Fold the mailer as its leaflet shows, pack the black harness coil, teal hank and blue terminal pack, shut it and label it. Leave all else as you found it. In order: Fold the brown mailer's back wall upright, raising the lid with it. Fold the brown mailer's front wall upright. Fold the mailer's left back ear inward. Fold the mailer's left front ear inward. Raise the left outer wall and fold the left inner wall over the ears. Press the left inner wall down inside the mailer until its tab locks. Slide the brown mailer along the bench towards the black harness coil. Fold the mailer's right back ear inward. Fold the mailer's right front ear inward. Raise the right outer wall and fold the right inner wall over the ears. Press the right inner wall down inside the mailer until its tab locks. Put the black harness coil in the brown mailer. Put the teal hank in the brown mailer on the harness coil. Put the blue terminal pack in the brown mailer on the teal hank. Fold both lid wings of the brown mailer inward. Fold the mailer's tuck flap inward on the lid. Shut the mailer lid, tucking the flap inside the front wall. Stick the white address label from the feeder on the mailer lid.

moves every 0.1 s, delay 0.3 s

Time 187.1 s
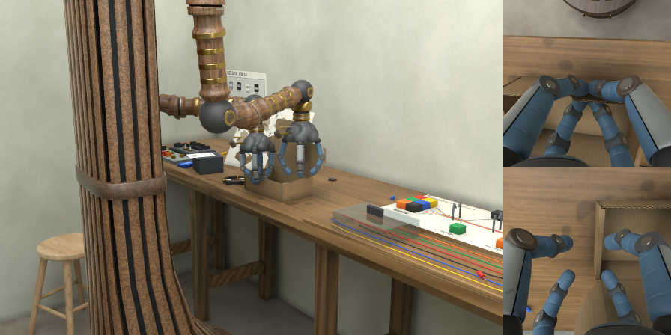C513 R544621741500600500513500599063t500460679i542501680m501542679r460500678e475559663 L507636763504598482402507516003t500515677i512503675m500492678r490501678e400558775

R503476497507485499500i494500500m500495500r504500501 Lt500498499i497500499m500504498r504500498
R505463495512475498500t500504501i494500500m500495500 Lt500501500i501500500m500499500r499500500
R506459494514472498500t500504500i495500500m500495500r505500500 Lt500501500i501500500m500499500r499500500
R507460495514472499500t500501499i497500499m500498499r503500499 Lt500502499i502500499m501499499r499500499
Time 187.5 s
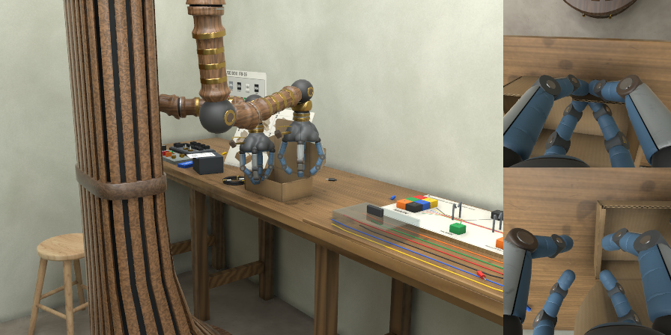C513 R545618741500600503508497600058t500462679i539500679m500540679r461500679e477560659 L507636763504598482402507516004t500515677i512503675m500491678r490501678e400558775

R508464496513472499500t500506497i490500496m500490496r510500496 Lt500502500i503499500m501499499r499500499
R510469499513472499500t500499500i499500500m500499500r501500500 L499499499t500508500i510498501m501489499r490500499
R513476501513472499500t500504499i494500498m500494498r506500498 L499495500t500516501i517497503m501479500r483500500
R514483502512473499500t500508497i489500495m500489495r511500495 L498487500t500519501i521498503m500475501r479499501
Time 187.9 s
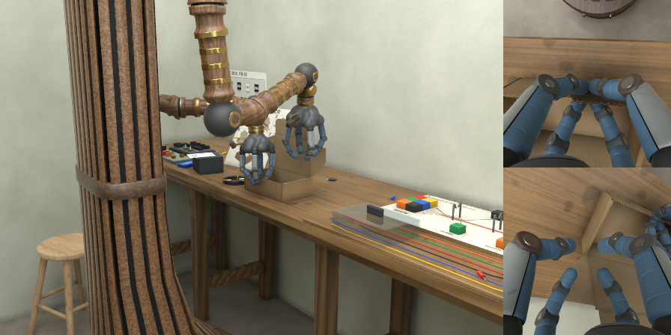C513 R548600739498597523466478591049t500466678i533500679m500534678r466500679e480560651 L507637762504598482402507517010t500517677i514504675m499488678r487501679e400558775

R516491504511474499500t500512495i484500492m500485493r516500493e494494554 L498475499t500518501i521499502m500478501r479499501
R518496505510474498500t500507497i490500495m500490496r510500496 L498467499t500517500i520499501m500482501r481499500
R518500507509474498500t500493504i513500506m500511506r489500506 L498466500t500517500i520499501m500483501r481500500
R519502506509476498500 L497469501t500517500i520499500m500483500r481500500
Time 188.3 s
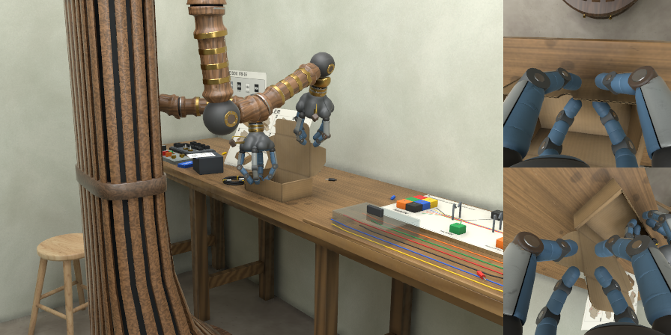C513 R554591741487592538432464564031t500473675i522500674m500524674r476500674e478559667 L506632762504598482402507517049t500535678i532501678m500467678r469500678e399558775

R516502505507481498500 L496479506501500501500t500517500i519500500m500482500r481500500
R512501503505486498500e520494508 L494490511t500517500i518500500m500482500r482500500
R508500502504489499500e521499494 L492496513501501501500t500514500i515500500m500484500r484500500
R507500501504491499500e521500490 L492498514502501501500t500507500i509500500
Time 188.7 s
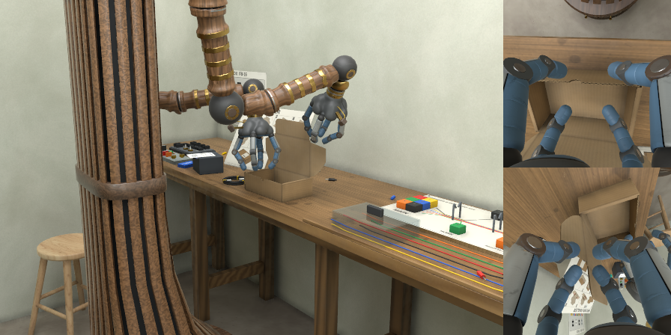C513 R562591744473586543413459528041t500469678i530500678m500530678r470500678e485554684 L506618763505598482402508517092t500558679i557500679m500446679r446500679e398558775

R507501502504491499500e520499491 L493498514502501501500i503500500
R507501503504490499500e521498492 L492498515502501501500
R508501503505489499500e522497493 L490500521502501501500e496498508
R509501503505489499500e523495494 L488501526502501501500e495497510
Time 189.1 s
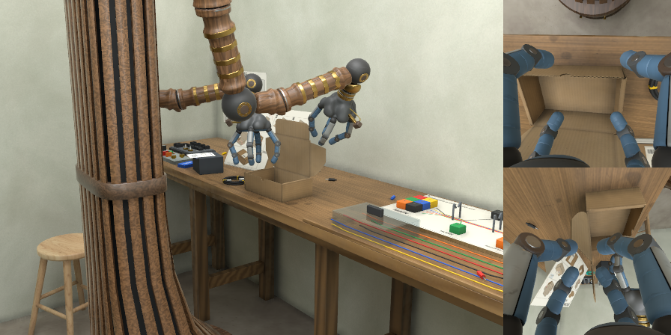C513 R566591745467584543409459510044t500468679i532500679m500532679r468500679e494553681 L503616769503599484402506518125t500573679i573500679m500429679r428500679e397557777

R509501503505489499500e523494496 L486501527503501502500e494496509
R507501502504491499500e519495497 L483503531504501502500e491496511
R503500500 L478506540505502501500e484493516
L473510546507502500500e478490519
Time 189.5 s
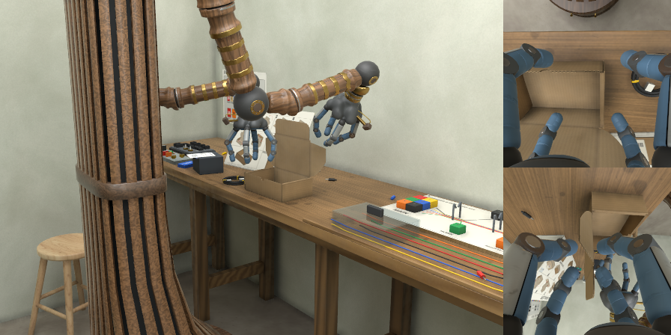C513 R570592747460581542409460491044t500468679i532500679m500532679r468500679e503551678 L499617780501599487402504519126t500573679i573500679m500428679r427500679e393555782

L470512548508502500500e475488520
R498499499500500500500 L475511538506501500500e479490515
L487505518
L497501503501500500500
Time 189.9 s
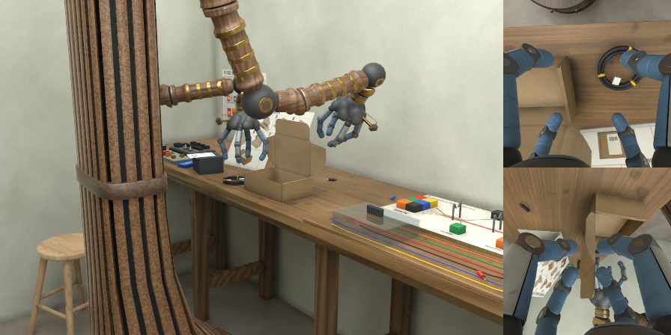C513 R571592747458581542409461484044t500468679i532500679m500532679r468500679e505551677 L487621802500600497403500523126t500573679i573500679m500428679r427500679e384551790

L501499498501500500500
hold
L500506499
L499521501
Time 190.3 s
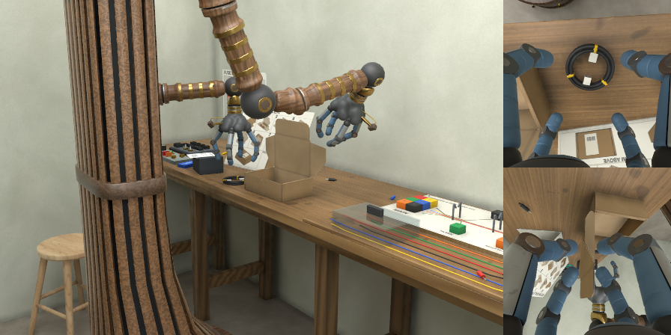C513 R571592747458581542409461484044t500468679i532500679m500532679r468500679e505551677 L484623807500600500403500523126t500573679i573500679m500428679r427500679e381550792

L498530502
L498529502
L499525501e504501499
L500520499e504501500
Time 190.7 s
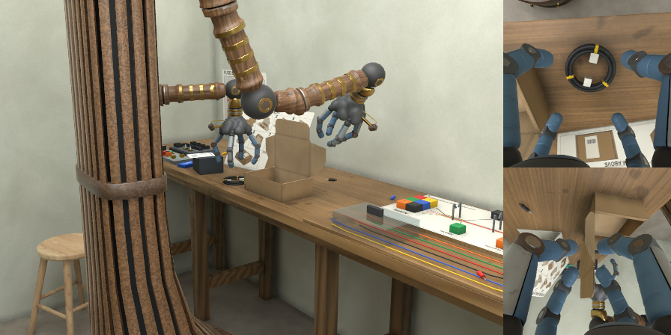C513 R571592747458581542409461484044t500468679i532500679m500532679r468500679e505551677 L484629807500600500403500523126t500573679i573500679m500428679r427500679e382550791

L499517499
L499517499
L499513499
L499506499
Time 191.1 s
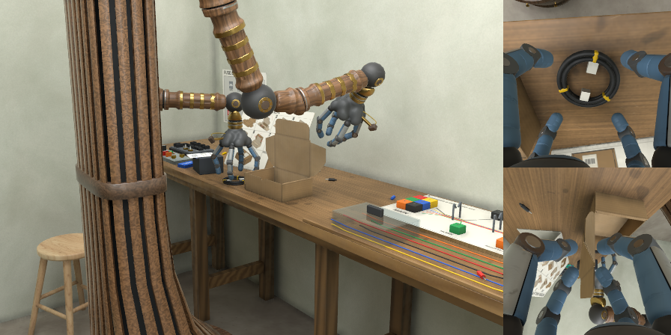C513 R571592747458581542409461484044t500468679i532500679m500532679r468500679e505551677 L484641808500600500403500523126t500573679i573500679m500428679r427500679e383551790

hold
L500499499
hold
Lt500495500i495500500m500505500r505500500
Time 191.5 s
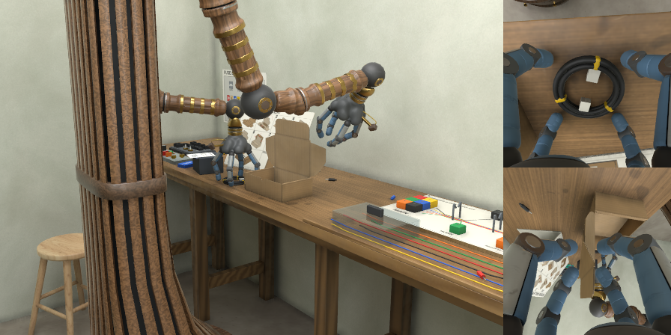C513 R571592747458581542409461484044t500468679i532500679m500532679r468500679e505551677 L484645808500600500403500523126t500573679i573500679m500428679r427500679e384551790

Lt500489500i489500500m500511500r511500500
Lt500488500i488500500m500512500r512500500
Lt500488500i488500500m500512500r512500500
Lt500497500i496500500m500504500r504500500
Lt500491498i487500497m500514497r513500497
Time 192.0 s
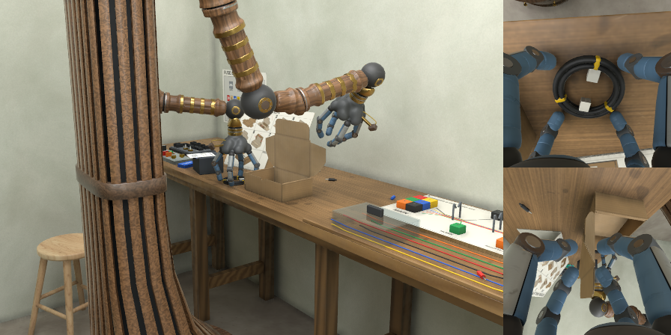C513 R571592747458581542409461484044t500468679i532500679m500532679r468500679e505551677 L484645808500600500403500523107t500563679i564500679m500436679r436500679e384551790

Lt500482495i474500493m500527493r526500493
Lt500477493i467500489m500534489r533500489
Li469500491m500532491r532500491
Lt500480494i471500491m500530491r530500491
Lt500481495i472501492r529500492
Li473501492m501529492
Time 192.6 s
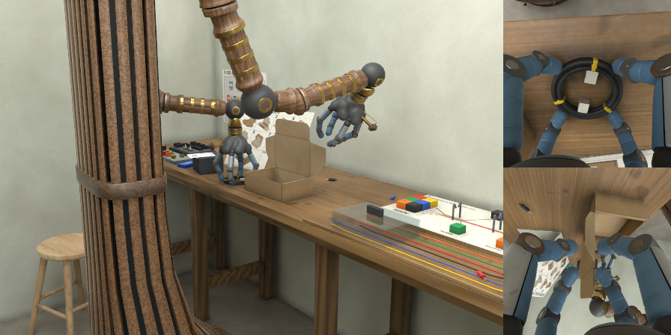C513 R571592747458581542409461484044t500468679i532500679m500532679r468500679e505551677 L484645808500600500403500523099t500559678i559500678m500441678r441500678e384551790

Lr528500492
Lt500482495i473501493m500528492
hold
L499498499
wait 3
L499481499
L500462499
L499455499e495496507
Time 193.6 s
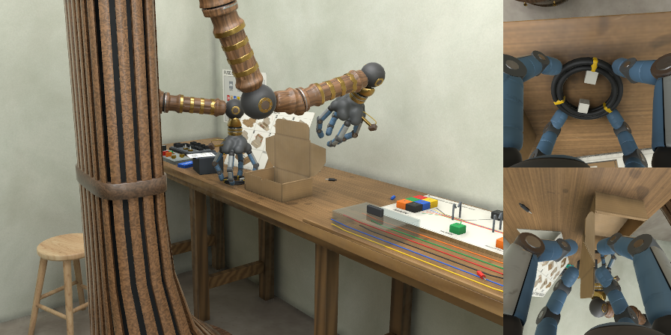C513 R571592747458581542409461484044t500468679i532500679m500532679r468500679e505551677 L484644808500600500403500523099t500559678i559500678m500441678r441500678e383551790

L499456499e497496507
L500456499e500498505
L500459498
L500475498
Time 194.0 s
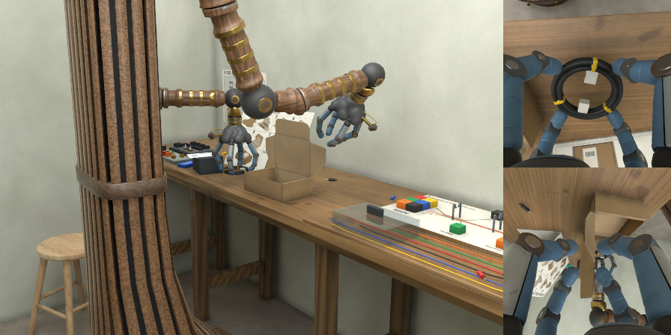C513 R571592747458581542409461484044t500468679i532500679m500532679r468500679e505551677 L484627808500600500403500523099t500559678i559500678m500441678r441500678e380549792

L500492499
hold
L499499499
L502499495
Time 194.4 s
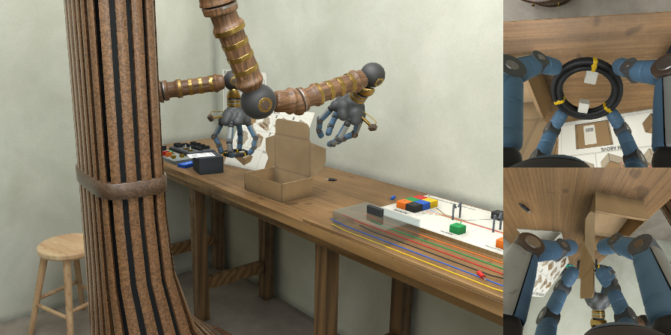C513 R571592747458581542409461484044t500468679i532500679m500532679r468500679e505551677 L484616808500600500403500523099t500559678i559500678m500441678r441500678e380549793

L515498479501499499500
L530497461502498498500m501528492r528499492
L537497452502497497500e531513480
L537497450502497497500e532513478
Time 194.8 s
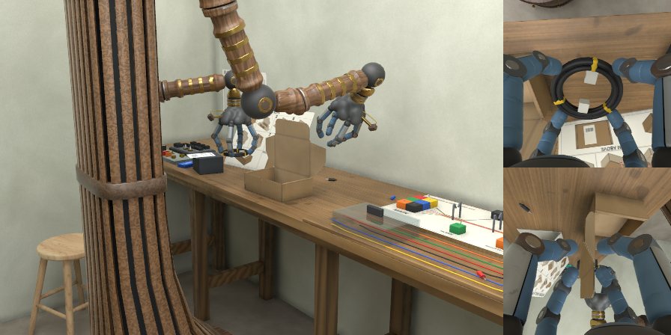C513 R571592747458581542409461484044t500468679i532500679m500532679r468500679e505551677 L485616807500600500403500523099t500559678i559500678m500441678r441500678e383550791

L536497451502497497500e533513474
L536497452502497497500e534512469
L535498455502498498500e534510466
L533501459502498498500
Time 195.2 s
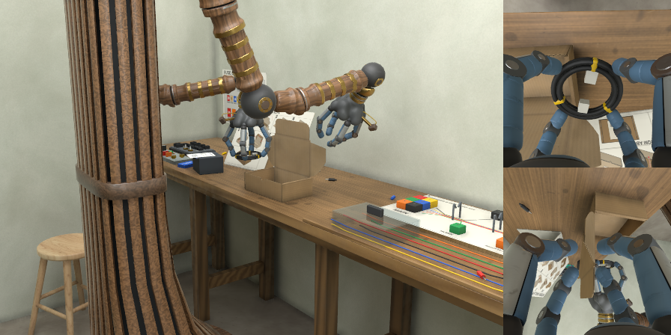C513 R571592747458581542409461484044t500468679i532500679m500532679r468500679e505551677 L501615786504600503402503519099t500559678i559500678m500441678r441500678e396556781

L529507470
L523514482500499499500
L516522495498499501500
L511526505
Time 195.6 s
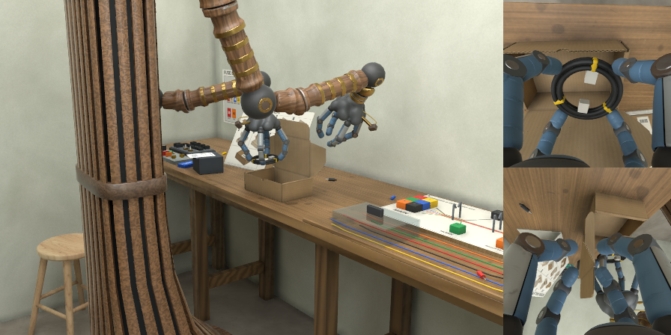C513 R571592747458581542409461484044t500468679i532500679m500532679r468500679e505551677 L518616766506600506401506515099t500559678i559500678m500441678r441500678e410560765

L506525507499500501500
L503523505499500501500
L501520503
L500518501
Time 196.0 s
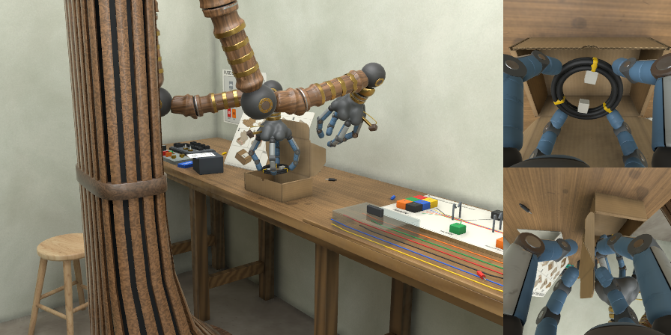C513 R571592747458581542409461484044t500468679i532500679m500532679r468500679e505551677 L523626765504600504401504514099t500559678i559500678m500441678r441500678e417560755

L499518501500500500500
L499519501
L500519501
L500517501
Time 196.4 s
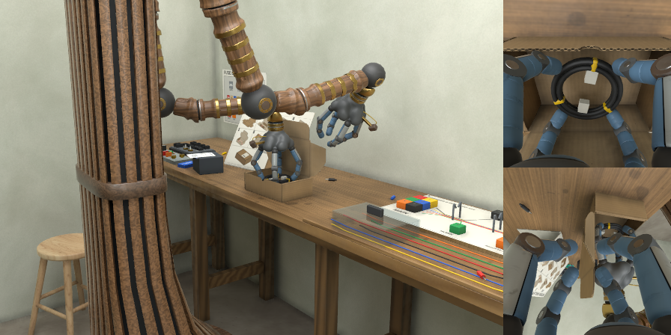C513 R571592747458581542409461484044t500468679i532500679m500532679r468500679e505551677 L524636766503600503401503514099t500559678i559500678m500441678r441500678e419560752

L499509500500500500500
hold
L499500500
hold
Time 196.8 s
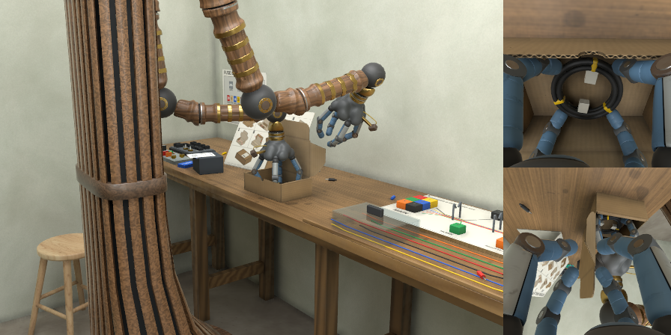C513 R571592747458581542409461484044t500468679i532500679m500532679r468500679e505551677 L525643766502600502401502514099t500559678i559500678m500441678r441500678e420560751

Lt500486497i480500495m500522495r521499495
Lt500495499i493500499m500507499r507500499
Lt500501500i501500500m500499500r499500500
Lt500501500i501500500m500499500r499500500
Lt500502500i501500500m500499500r499500500
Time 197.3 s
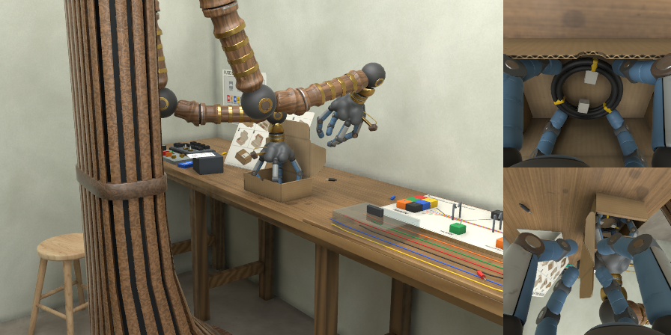C513 R571592747458581542409461484044t500468679i532500679m500532679r468500679e505551677 L525643766502600503401502514100t500560678i560500678m500440679r440500678e420560750

Lt500502500i502500500m500498500r498500500
Lt500504500i504500500m500496500r496500500
Lt500504500
Li504500500m500496500r496500500
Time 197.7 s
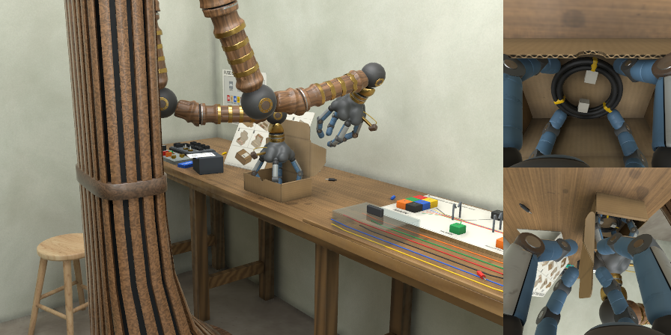C513 R571592747458581542409461484044t500468679i532500679m500532679r468500679e505551677 L525643766502600503401502514104t500562678i562500679m500438679r438500679e420560750

Lt500503500
Lm500497499r497499499
hold
Lt500501499m499498499
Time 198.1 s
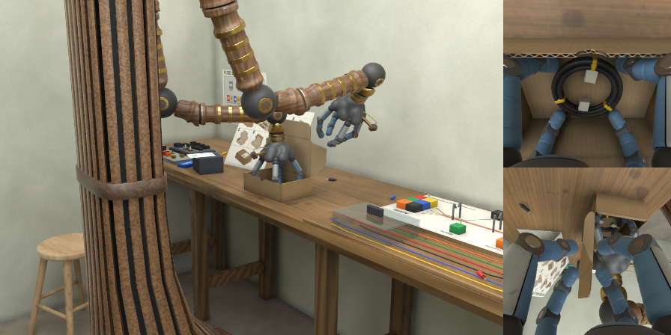C513 R571592747458581542409461484044t500468679i532500679m500532679r468500679e505551677 L525643766502600503401502514111t500565678i565499679m501435679r435500679e420560750

Li502501499r498499500
Lm499499500
hold
hold
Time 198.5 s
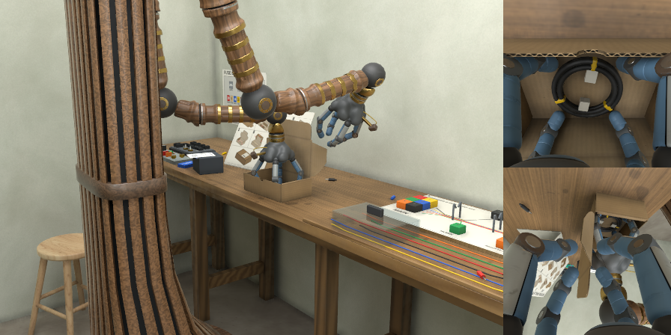C513 R571592747458581542409461484044t500468679i532500679m500532679r468500679e505551677 L525643766502600503401502514112t500566677i565500678m500434678r434500678e420560750

L498499500t500500501i501501500m499500500
Li501501501m499500501
Lm499501501r500499501
Lt500499500
Li500501500
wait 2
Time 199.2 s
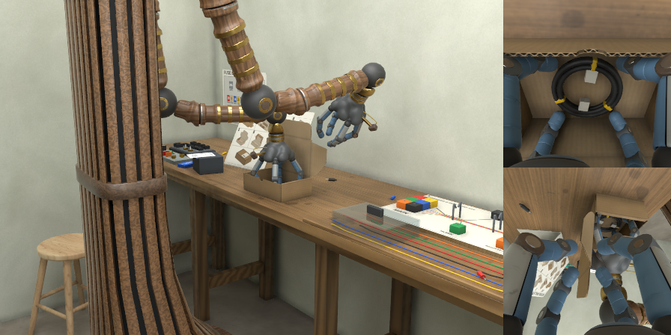C513 R571592747458581542409461484044t500468679i532500679m500532679r468500679e505551677 L525643767502600503401502514112t500566678i566500679m500434679r434500678e420560751

L497484499m500501500r501500499
L496469498500500499500i499501500
L495463498
L493462497501501499500i500499500m500499500r500501500
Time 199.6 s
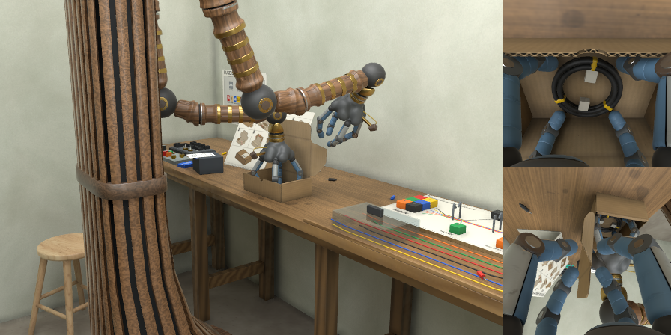C513 R571592747458580542409461484044t500468679i532500679m500532679r468500679e505551677 L524639766503600503401502514111t500565678i566501678m500435679r435499678e419560752

L489458494502500498500r499501501e486500520
L482457493502500497500e480498530
L474467507501501498500t500501500e475496536
L467480525500501499500
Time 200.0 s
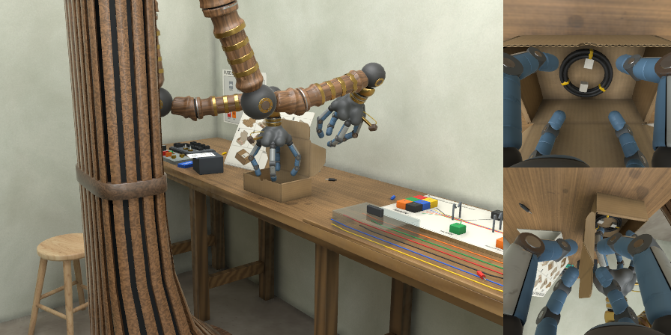C513 R571592747458580542409461484044t500468679i532500679m500532679r468500679e505551677 L521623765505600505401505514111t500565678i565500679m500435679r435500678e413560760

L464490538
L462496546499500501500
L461498547499501502500t500500501e465487532
L461498547e465485531
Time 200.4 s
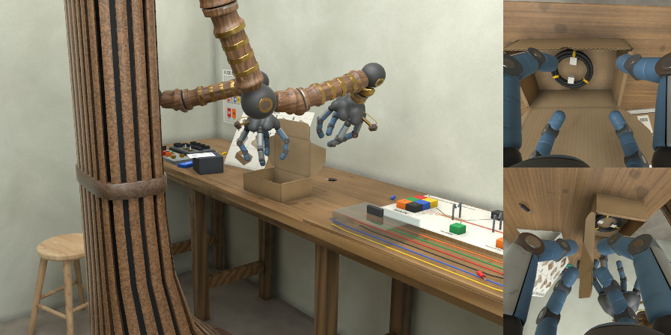C513 R571592747458580542409461484044t500468679i532500679m500532679r468500679e505551677 L507613777508599506401507515112t500566678i565500679m500435679r434500679e400557778

L461498547499501501500e465484525
L462498546e467484520
L462498546499501501500e469484517
L463499547e472484515
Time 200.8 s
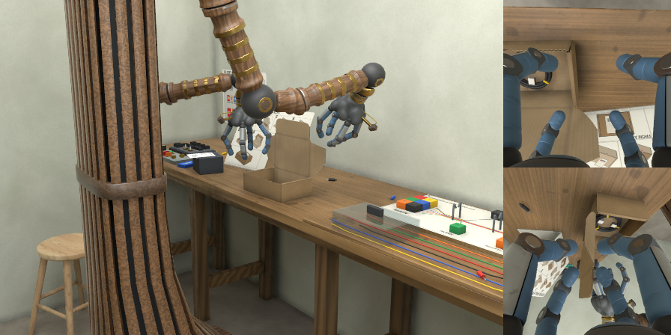C513 R571592747458581542409461484044t500468679i532500679m500532679r468500679e505551677 L492613796507600505402506517112t500566679i565500679m500435679r434500679e383550792

L467500549500500501500e477485513
L470500550500501502500e483487513
L473500551e488488514
L476501553500501501500e492488515
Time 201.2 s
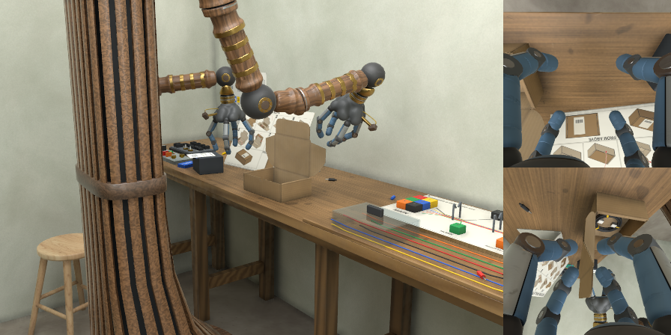C513 R571592747458581542409461484044t500468679i532500679m500532679r468500679e505551677 L476612818506600504402505518112t500566679i565500679m500435679r434500679e369543799

L478502554499501501500e497488518
L480503555500501501500
L481503556500501501500
L482503556500501501500
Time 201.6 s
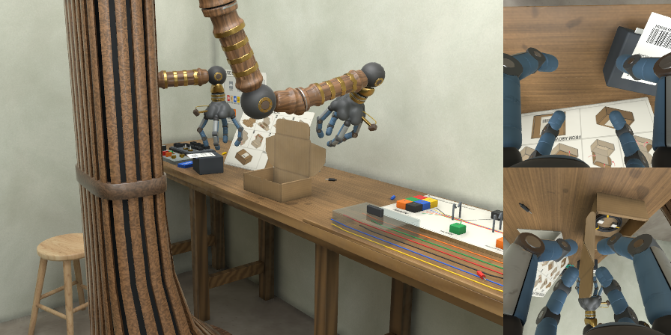C513 R571592747458581542409461484044t500468679i532500679m500532679r468500679e506551677 L466613842504600502402503519112t500566679i565500679m500435679r434500679e365537806

L482503555
L482503555501501501500
L481502556500501501500
L482502555500501501500
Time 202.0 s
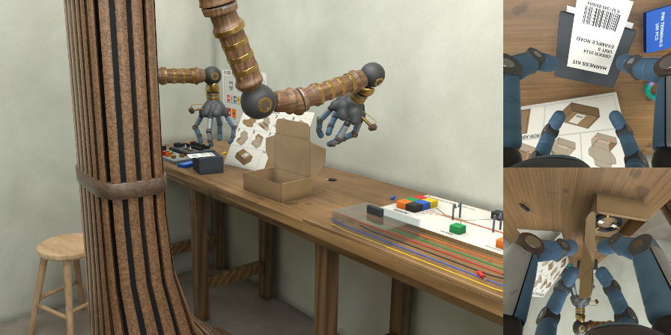C513 R571592747458581542409461484044t500468679i532500679m500532679r468500679e505551677 L457616871502600500402502521112t500566679i565500679m500435679r434500679e367531815

L483504553501501501500
L486507550
L490511545
L494512539
